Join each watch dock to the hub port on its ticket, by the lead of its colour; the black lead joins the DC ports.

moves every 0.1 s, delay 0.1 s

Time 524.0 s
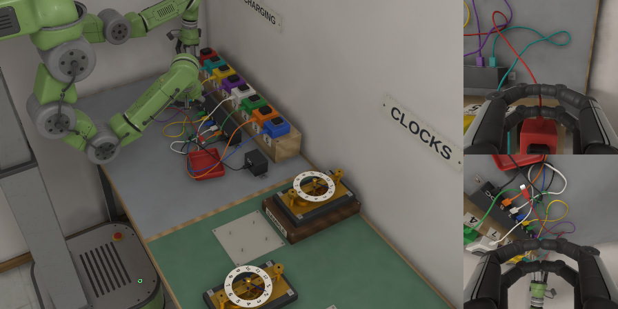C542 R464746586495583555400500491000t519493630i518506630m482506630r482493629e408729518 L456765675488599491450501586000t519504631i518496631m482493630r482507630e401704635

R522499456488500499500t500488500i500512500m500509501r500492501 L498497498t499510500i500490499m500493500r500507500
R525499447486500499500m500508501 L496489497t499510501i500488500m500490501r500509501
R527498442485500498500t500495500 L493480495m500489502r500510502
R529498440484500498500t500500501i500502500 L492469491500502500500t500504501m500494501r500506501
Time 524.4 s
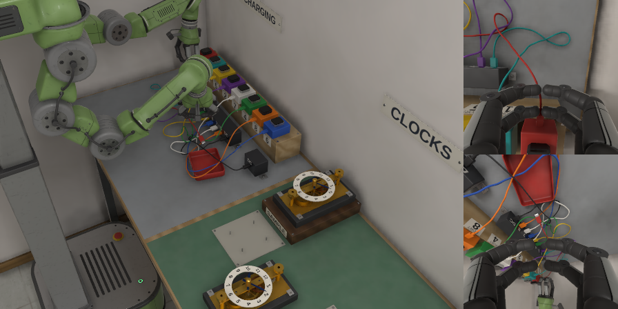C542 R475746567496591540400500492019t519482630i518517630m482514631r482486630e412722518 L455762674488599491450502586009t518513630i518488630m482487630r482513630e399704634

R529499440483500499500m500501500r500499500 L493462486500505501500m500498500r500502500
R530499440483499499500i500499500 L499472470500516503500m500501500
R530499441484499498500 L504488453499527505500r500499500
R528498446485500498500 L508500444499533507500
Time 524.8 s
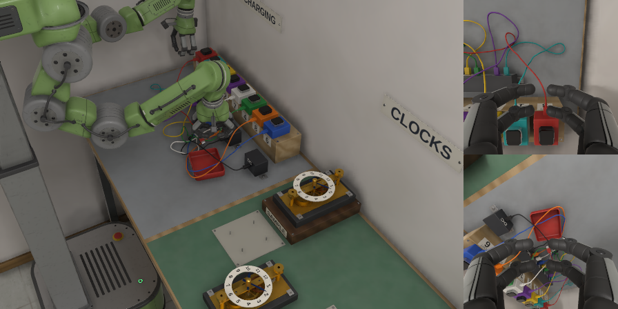C542 R487746541497598519400499491019t519483631i518518630m482516631r482484631e419711517 L453750664485599494465501593016t518516631i518484631m482483631r482517630e398698626

R523499453486500498500t500501500i500499500 L509506443500535507500
R517498465489500498500i500499500 L509509443500535506500
R511498477493500498500 L509509444501534505500
R504499488496500499500 L510509445502534505500
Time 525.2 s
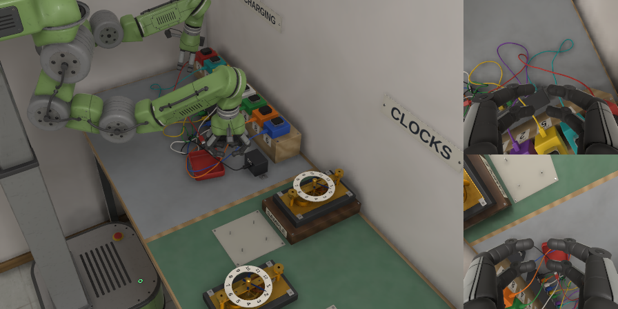C542 R496746522499600502400499491018t519483631i518517630m482516631r482484631e424707516 L457753640475597505515499599016t518516631i518484631m482484631r482516630e399697613

R500499496 L511509444502534505500
Re501501501 L512509444502534504500e505495471
L512510444503534504500
L512511444504533503500
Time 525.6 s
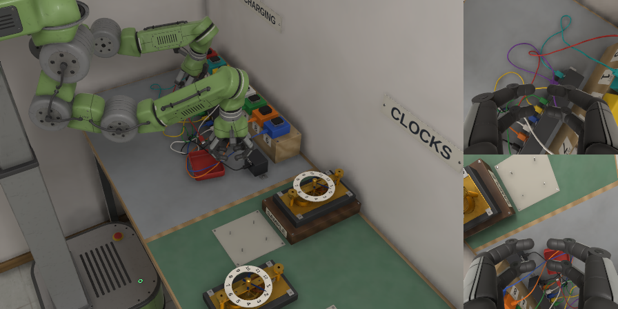C542 R497745520500600500400500491017t519484631i518517630m482516631r482484631e424707516 L462757617475594522562498578016t518516631i518484631m482484631r482516630e401696600

L512515446504531502500
L509523458502525501500
L505530473501517500500
L502528487500508499500
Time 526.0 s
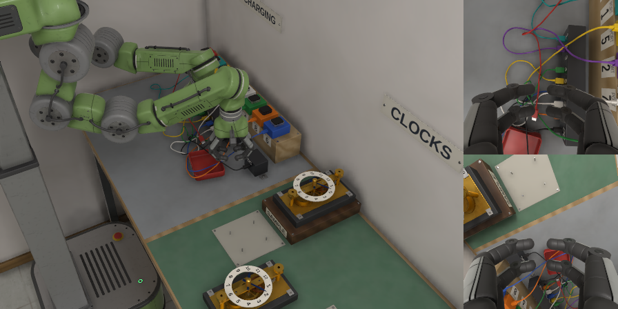C542 R497746520500600500400500491017t519484631i518517630m482516631r482484631e424707516 L467765596484592537589497545016t518516631i518484631m482484631r482516630e402701589

L500521496
L499511501499500499500
L499503501
L499500501
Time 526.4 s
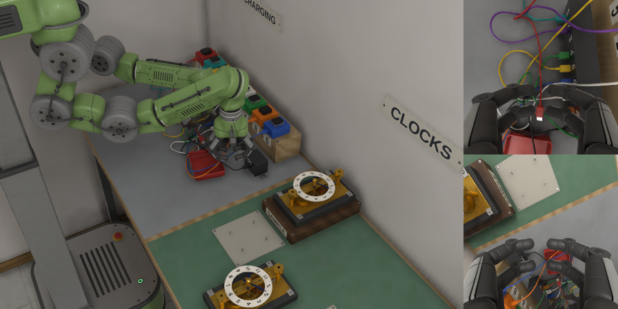C542 R497746520500600500400500491017t519484631i518517630m482516631r482484631e424707516 L468773594486592537591497541016t518516631i518484631m482484631r482516630e402704589

hold
L499499501500500500500
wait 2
L498500500
R499499501
R498499501 L498500501
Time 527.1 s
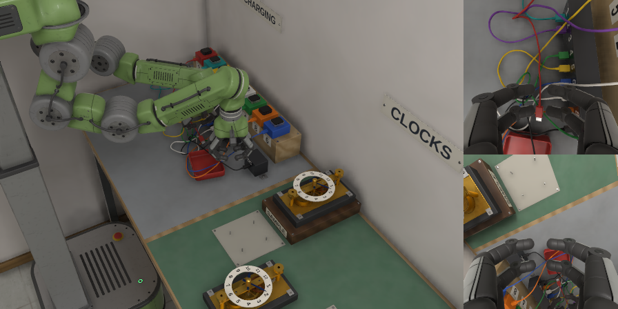C542 R497746520500600500400500491017t519484631i518517630m482516631r482484631e424707516 L468773594486592537591497541016t518516631i518484631m482484631r482516630e402704589

R498499501
hold
hold
L498502500500501499500
L499505500500501497500
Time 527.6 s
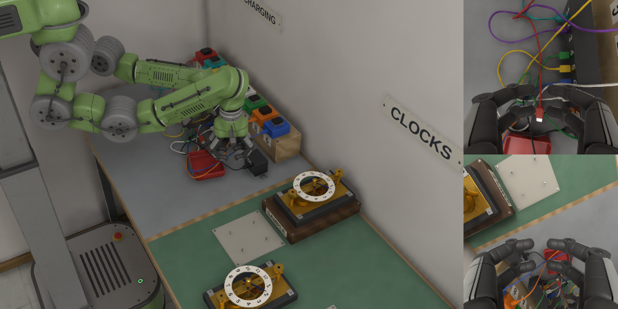C542 R497746521500600500400500491017t519484631i518517630m482516631r482484631e424707516 L468773594486592537591497541016t518516631i518484631m482484631r482516630e402704589

L499509501500502495500
L499512501499503495500
L499514500499503494500
L499515500499503494500
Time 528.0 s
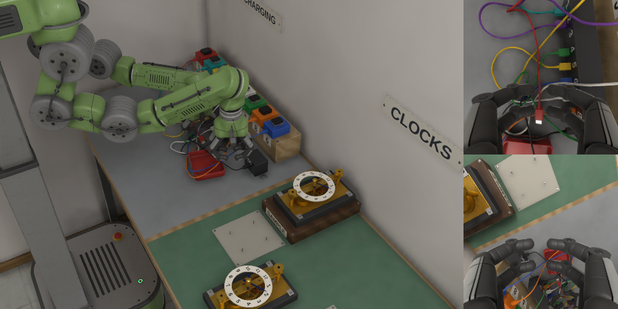C542 R497746521500600500400500491017t519484631i518517630m482516631r482484631e424707516 L468778594493593537592491538016t518516631i518484631m482484631r482516630e397709590

L499514500499502496500
L499511501
L499507501
L499504501500501499500
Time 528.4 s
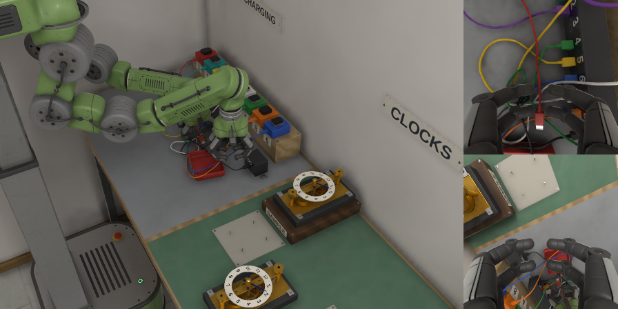C542 R497746521500600500400500491017t519484631i518517630m482516631r482484631e424707516 L468784594498593536592488536016t518516631i518484631m482484631r482516630e395712590

L499501500
hold
hold
hold
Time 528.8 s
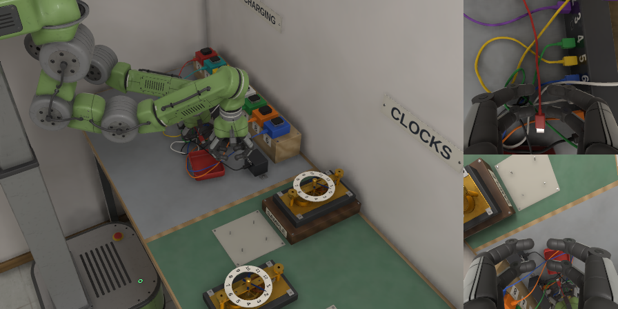C542 R497746521500600500400500491017t519484631i518517630m482516631r482484631e424707516 L468784594500593536593487535016t518516631i518484631m482484631r482516630e395713590

hold
hold
L500499501
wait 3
Lt500495500i500505500m500505500r500495500
hold
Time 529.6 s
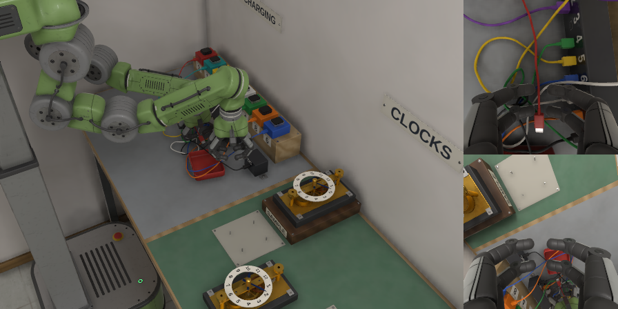C542 R497746521500600500400500491017t519484631i518517630m482516631r482484631e424707516 L469784594499593536593487536015t518516631i518484631m482484631r482516630e395712590

L499499499t500495500i500505500m500505500r500495500
Lt500496500i500505500m500505500r500495500
Lt500497500i500505500m500505500r500495500
L498499501t500496500i500505500m500505500r500495500
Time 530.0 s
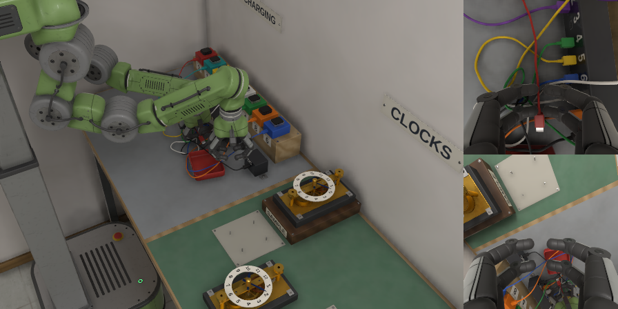C542 R497746521500600500400500491017t519484631i518517630m482516631r482484631e424707516 L469784594500593536593487535003t518510631i518490631m482490631r482510631e395712590

Lt500496500i500505500m500505500r500495500
Lt500498499i500501499m500501499r500499499
Lt500496496i500509494m500510493r500490493
Lt500499498i500504497m500506496r500495496
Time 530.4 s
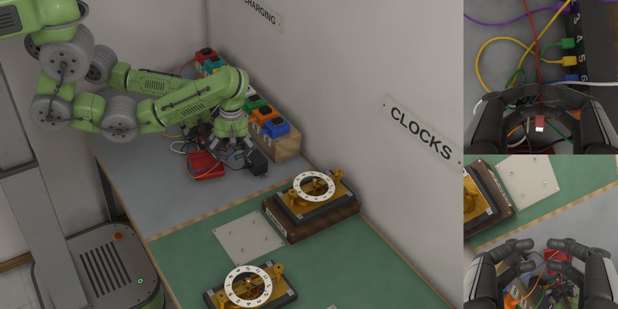C542 R497746521500600500400500491017t519484631i518517630m482516631r482484631e424707516 L469784594499593536593487536000t518507631i518493631m482492632r482508631e395712590

Lt500500499i500502499m500504498r500496498
hold
Li500502499
Lm500504497
hold
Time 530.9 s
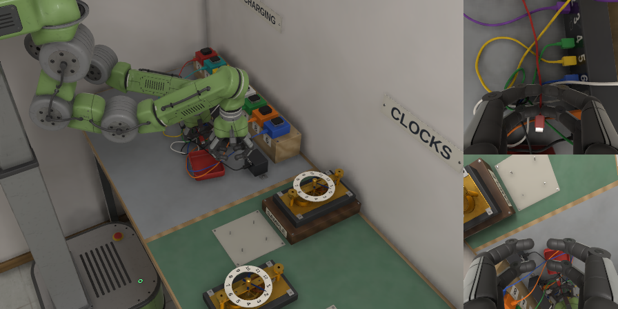C542 R497746521500600500400500491017t519484631i518517630m482516631r482484631e424707516 L469784594499593536593487536000t518508630i518494630m482492631r482508631e395712590

hold
hold
hold
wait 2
L499495500500499500500
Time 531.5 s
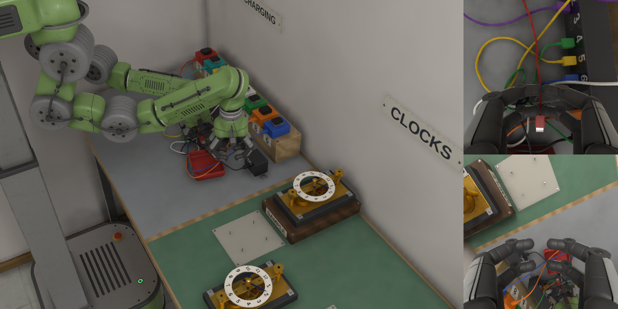C542 R497746521500600500400500491017t519484631i518517630m482516631r482484631e424707516 L469784594499593536593487536000t518508630i518494630m482492631r482508631e395712590

L498486500
L492476501497495500500
L483470502491488501500
L479472502489484501500m500504498
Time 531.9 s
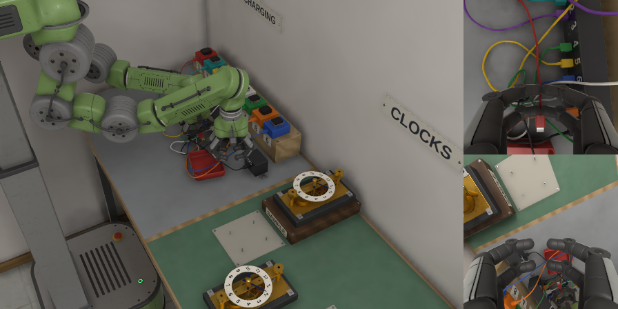C542 R497746520499600500400499491017t519484631i518517630m482516631r482484631e424707516 L467777594498594533590488541000t518508630i518494630m482492631r482508631e392710592

L481479502491486500500
L487487501494490501500
L493494500497495501500
hold
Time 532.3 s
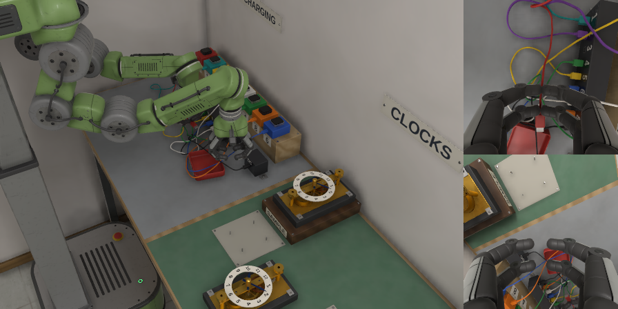C542 R497746521500600500400500491017t519484631i518517630m482516631r482484631e424707516 L460769594492598520582495558000t518508630i518494630m482492631r482508631e389709595

hold
hold
hold
L493499503500494500500
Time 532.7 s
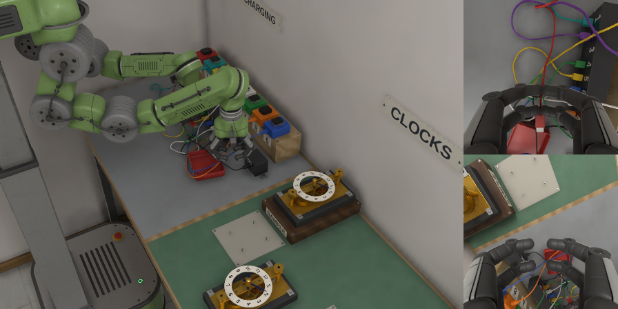C542 R497746520500600500400500491017t519484631i518517630m482516631r482484631e424707516 L460769594492598520581495558000t518508630i518494630m482492631r482508631e389709595

L487499506499487500500
L479499510498479501500
L472499512498472501500
L468500514498465501500
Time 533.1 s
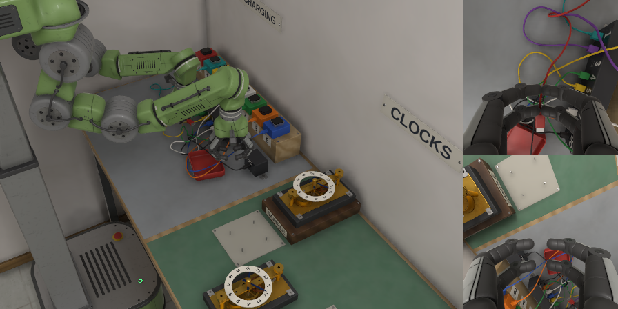C542 R497746521500600500400500491017t519484631i518517630m482516631r482484631e424707516 L453769597487598516566497575000t518508630i518494630m482492631r482508631e384710597

Re501501500 L467501515498460501500e479503510
L472503516499458500500e480504509
L477507516500459500500
L483511517500459500500
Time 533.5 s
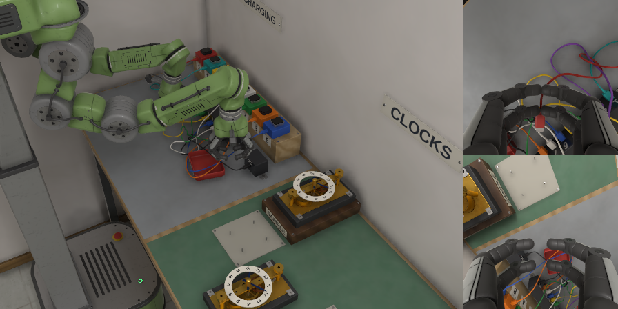C542 R497746521500600500400500491017t519484631i518517630m482516631r482484631e424708516 L441770603482598504512499599000t518508630i518494630m482492631r482508631e375713601

L490514517501460500500
Re499493500 L498521517501467501500
L507527518501475501500
L519524519501486500500
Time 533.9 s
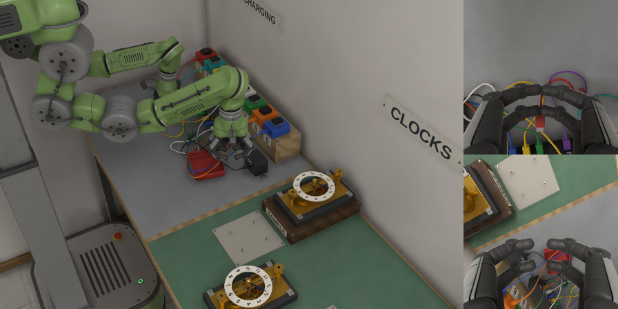C542 R497746521500600500400500491017t519484631i518517630m482516631r482484631e424706516 L438778611481598494460498592000t518508630i518494630m482492631r482508631e375720604

L528516519
L525507515
L517501510
L511499506t500490493i500515489m500517488r500483488
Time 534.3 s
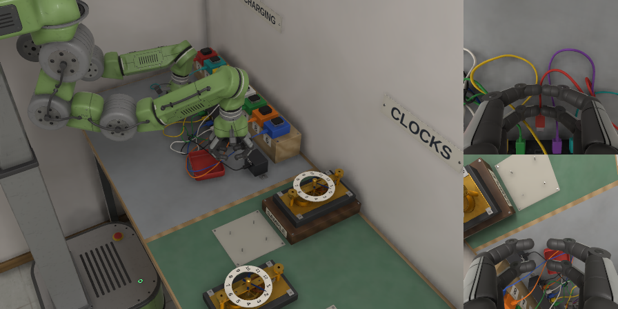C542 R497746521500600500400500491017t519484631i518517630m482516631r482484631e424706516 L449784618481598493452497588000t518508630i518494630m482492631r482508631e385720607

L508498505t500482485i500526477m500528475r500472475
L506499505t500478481i500531469m500534466r500466466
L505500504i500530470
L503500502
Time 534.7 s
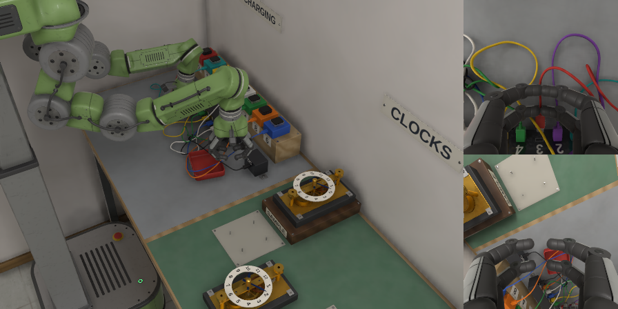C542 R497746521500600500400500491017t519484631i518517630m482516631r482484631e424706516 L452784620482598494453497588000t518505629i518496629m482492631r482507631e389719608

L501499501i500531471
L500499501
hold
Lt501479482
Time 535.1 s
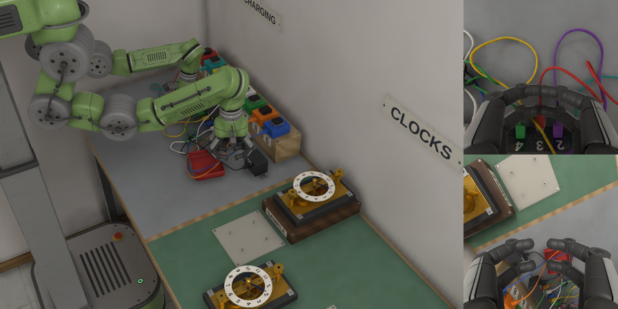C542 R497746521500600500400500491017t519484631i518517630m482516631r482484631e424706516 L453784620482598494453497588000t518505629i518496629m482492631r482508631e389719608

Li500531470
hold
hold
L499499500499499498500
L499499500497499496500
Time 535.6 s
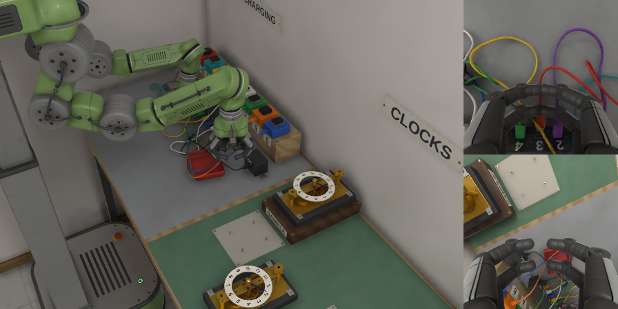C542 R497746521500600500400500491017t519484631i518517630m482516631r482484631e424706516 L453784620482598493453497588000t519505629i518496629m482492631r482508631e389719608

L498500500495500495500
L498500499495500494500
L498500499496500495500
L498500500497500496500
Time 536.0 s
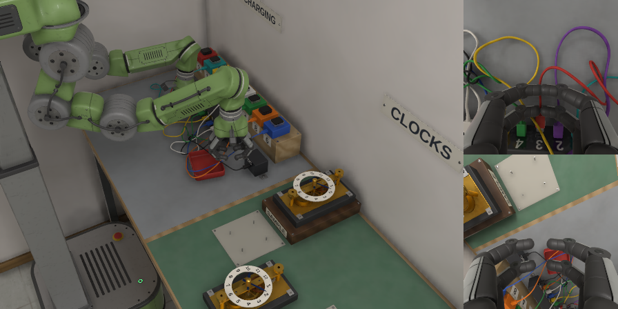C542 R497746521500600500400500491017t519484631i518517630m482516631r482484631e424706516 L453784620490599487452506588000t519505629i518496629m482492631r482508631e385721609

hold
L499500500499500499500
hold
hold
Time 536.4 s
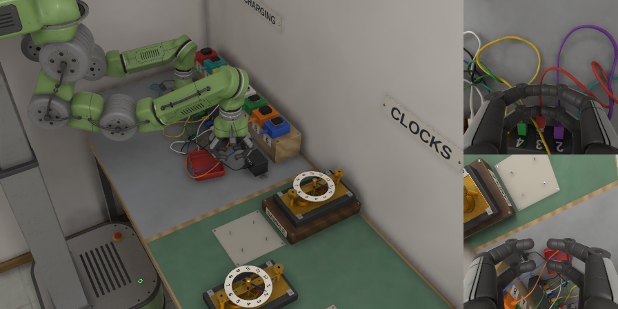C542 R497746521500600500400500491017t519484631i518517630m482516631r482484631e424706516 L453784620492599485453510587000t519505629i518496629m482492631r482508631e384722609

hold
L502499502501500501500
L505499503502501502500
L505500503
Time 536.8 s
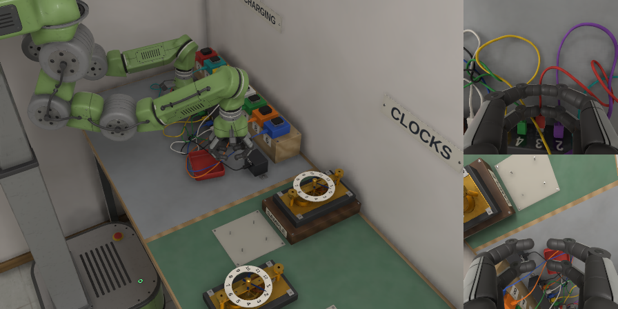C542 R497746521500600500400500491017t519484631i518517630m482516631r482484631e424706516 L455784620491599486453508588000t519505629i518496629m482492631r482508631e386721609

L503502502
L502503502
L501502501
L501502501
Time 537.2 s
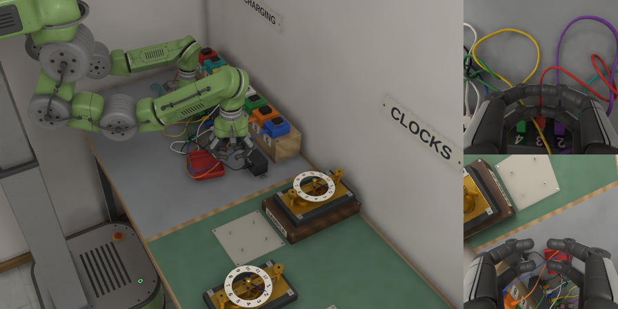C542 R497746521500600500400500491017t519484631i518517630m482516631r482484631e424706516 L456785621490599486453508588000t519505629i518496629m482492631r482508631e387721610

L502502502
L502501502
L503499502
L505498504
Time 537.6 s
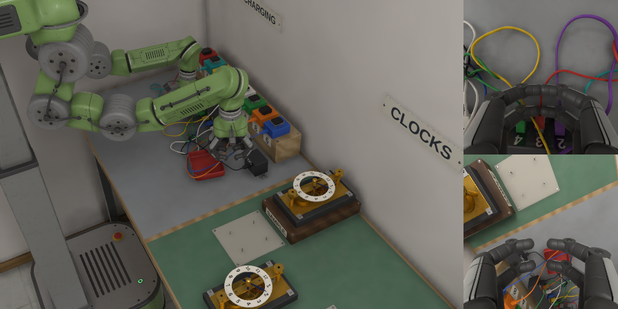C542 R497746521500600500400500491017t519484631i518517630m482516631r482484631e424706516 L457786621490599486453508588000t519505629i518496629m482492631r482507631e388721610

L507497505
L508497506
L509497507
L509497507
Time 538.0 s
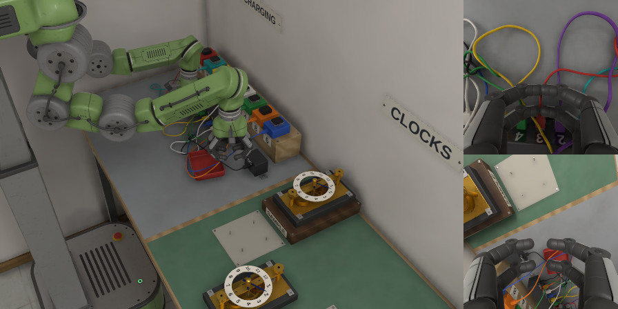C542 R497745520500600500400500491017t519484631i518517630m482516631r482484631e424706516 L458785622490599486453508588000t519505629i518496629m482492631r482507631e390720611

L510497507
Lm500534466
hold
hold
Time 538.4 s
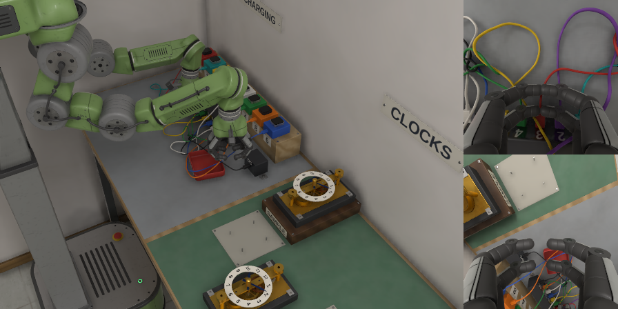C542 R497745520500600500400500491017t519484631i518517630m482516631r482484631e424706516 L458785622490598486453507588000t519505629i518496629m482493631r482507631e391719611

hold
L508498506
L509497506
hold
L510497507
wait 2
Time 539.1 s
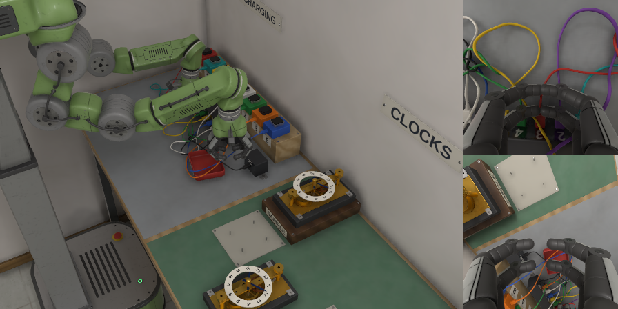C542 R496745520500600500400500491017t519484631i518517630m482516631r482484631e424706516 L458785622489598486453507588000t519505629i518496629m482493631r482507631e392719611

L504498503500500499500t499481484i500528474m500531470r500469470
L499499500500500500500t499493493i500513488m500517485r500483485
L499500500t500509500i500492499m500496497r500504497
L498498499t500515502i500484501m500487499r500513499
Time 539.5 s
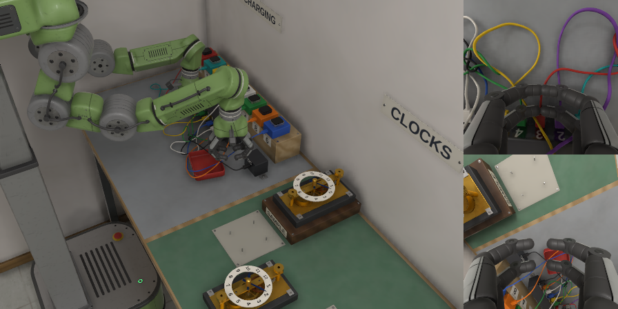C542 R498746521499600500400499491017t519484631i518517630m482516631r482484631e424706516 L458785622489598486452507588000t518507628i518496628m482493630r482508630e390720611

L494490497i500484503m500485501r500515501
L488481494t500508502m500488502r500512502
L485468493m500495501r500504501
L486456493m500499500
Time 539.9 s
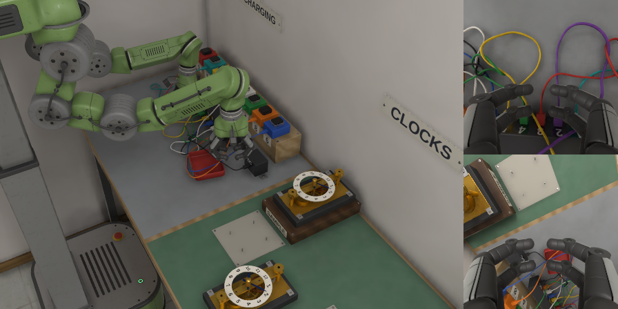C542 R497746521500600500400500491017t519484631i518517630m482516631r482484631e424706516 L455777620490599486453507588023t519520631i518480631m482479631r482521631e386719609

L494445496m500501500
L504439501500500500500
L516440507502499499500
L526443510504499498500
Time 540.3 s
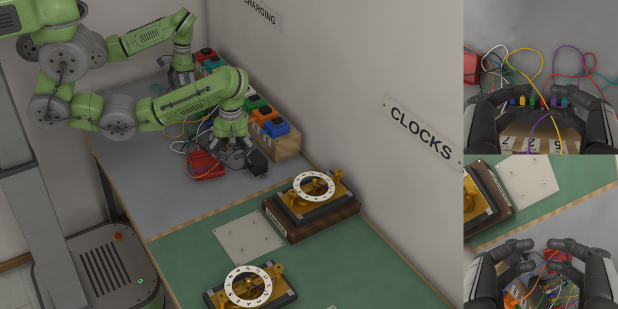C542 R497746521500600500400500491017t519484631i518517630m482516631r482484631e424706516 L456753621492599488452507587024t519520631i518480631m482480630r482520631e388707610

L533447512505500497500
L537450513506500496500
L534455512506499496500
L529462511505499496500
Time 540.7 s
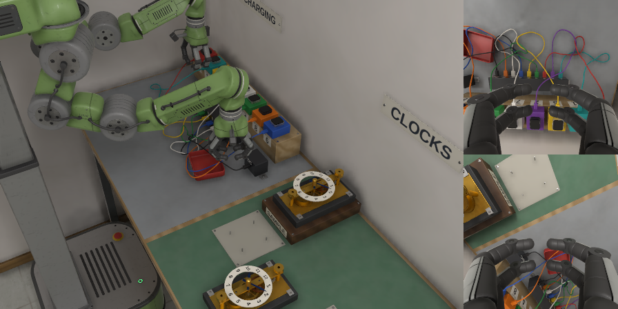C542 R497746521500600500400500491017t519484631i518517630m482516631r482484631e424706516 L472732626496600496452502587024t519520631i518480631m482480630r482520631e402692612

L521472508504499497500
L513481505503500498500
L506490503502500498500
L501496501
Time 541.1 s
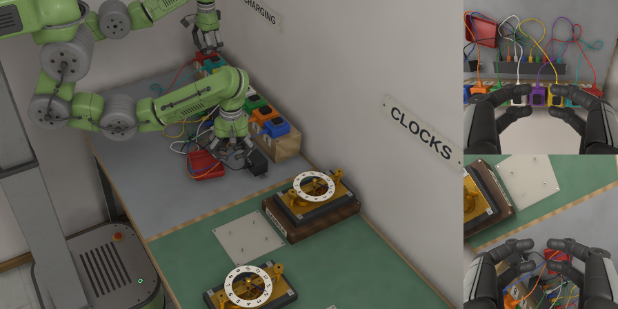C542 R497746521500600500400500491017t519484631i518517630m482516631r482484631e424706516 L479723629499600500451500587024t519520631i518480631m482480630r482520631e408686613

Le496481499
Le496481500
hold
hold
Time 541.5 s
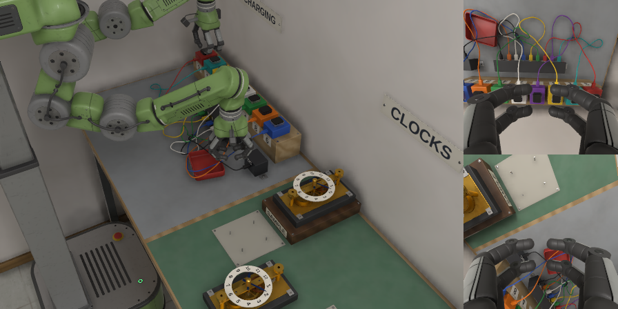C542 R497746521500600500400500491017t519484631i518517630m482516631r482484631e424706516 L479723629500600500451500587024t519520631i518480631m482480630r482520631e408686613

hold
hold
hold
hold
